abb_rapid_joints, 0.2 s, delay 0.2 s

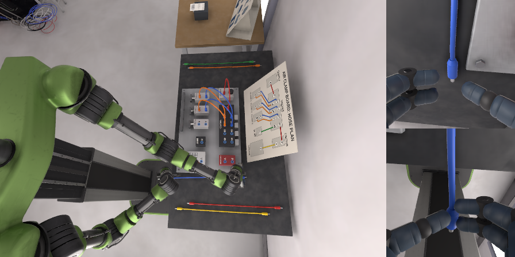R joints -42 -13 108 41 -89 129, 215 17 844, -32 -12 -94, 21 -98 5, 4, tips 0 -9 128, 12 12 131, -12 13 132. L joints -24 31 53 -42 -84 -56, 675 44 855, 34 -6 -94, 5 100 -5, 24, tips 0 21 130, 12 -20 131, -12 -20 131. Torso joints 700. Base. Camera 530 -73 2014, -12 33 -94, 99 5 -11
T_ROB_R: MoveAbsJ [-41.8,-13.4,107.9,40.6,-89.3,128.8], vmax, fine, tool0;
T_ROB_R: g_MoveTo 4.0;
T_ROB_R: Set_thumb [0.0,-8.7,127.9];
T_ROB_R: Set_index [11.5,12.2,130.8];
T_ROB_R: Set_middle [-11.5,12.7,132.0];
T_ROB_L: MoveAbsJ [-24.4,31.3,52.6,-41.8,-84.2,-56.0], vmax, fine, tool0;
T_ROB_L: g_MoveTo 23.7;
T_ROB_L: Set_thumb [0.0,20.6,129.9];
T_ROB_L: Set_index [11.5,-20.2,130.6];
T_ROB_L: Set_middle [-11.5,-20.2,130.7];
Set_torso [700.5];
Set_base [0.0,0.0,0.0];

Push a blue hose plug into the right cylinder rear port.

T_ROB_R: g_MoveTo 0.0;
T_ROB_R: Set_thumb [0.0,-0.5,123.5];
T_ROB_R: Set_index [11.5,4.2,126.6];
T_ROB_R: Set_middle [-11.5,3.7,126.9];
T_ROB_L: MoveAbsJ [-24.9,32.0,48.3,-42.0,-81.4,-53.9], vmax, fine, tool0;
T_ROB_L: g_MoveTo 24.1;
T_ROB_L: Set_index [11.5,-20.7,130.3];
T_ROB_L: Set_middle [-11.5,-20.6,130.1];
Set_base [0.0,-0.1,0.0];
